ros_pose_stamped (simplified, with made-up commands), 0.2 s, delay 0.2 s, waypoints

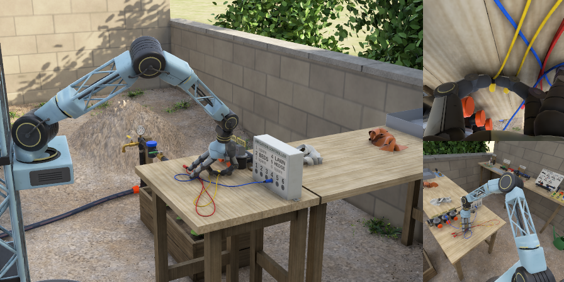R 793 43 5, -2 23 -97, -98 17 6, 6, tips 0 -17 158, 30 125 157, 0 13 160, -30 125 157. Camera 84 -1986 883, 30 90 -32, 95 -32 0
pose: {position: {x: 0.7930, y: 0.0430, z: 0.0050}, orientation: {x: -0.638, y: 0.761, z: 0.094, w: 0.066}}
gripper: {position: 0.0062}
thumb: {thumb_x: 0.0000, thumb_y: -0.0165, thumb_z: 0.1576}
index: {index_x: 0.0303, index_y: 0.1247, index_z: 0.1568}
middle: {middle_x: 0.0000, middle_y: 0.0129, middle_z: 0.1599}
ring: {ring_x: -0.0303, ring_y: 0.1246, ring_z: 0.1569}

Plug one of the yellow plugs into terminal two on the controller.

pose: {position: {x: 0.7929, y: 0.0440, z: 0.0035}, orientation: {x: -0.638, y: 0.761, z: 0.098, w: 0.063}}
gripper: {position: 0.0003}
thumb: {thumb_x: 0.0000, thumb_y: -0.0122, thumb_z: 0.1555}
index: {index_x: 0.0303, index_y: 0.1197, index_z: 0.1608}
middle: {middle_x: 0.0000, middle_y: 0.0049, middle_z: 0.1565}
ring: {ring_x: -0.0303, ring_y: 0.1196, ring_z: 0.1609}
